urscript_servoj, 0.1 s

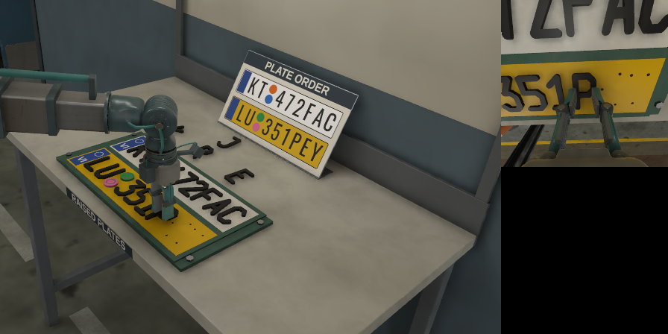R joints 37 87 73 73 0 -87 -37, 532 -365 25, 1 -1 -100, 0 -100 1, 27. Torso joints 663. Camera -6 -1157 710, 61 60 -51, 73 -68 7
servoj([0.6481, 1.5177, 0.073, 0.073, 0.0003, -1.5109, -0.6490])
rq_move(183)
set_torso([0.663])

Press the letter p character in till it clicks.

servoj([0.6407, 1.5366, 0.075, 0.075, -0.0019, -1.5360, -0.6763])
rq_move(173)
set_torso([0.662])
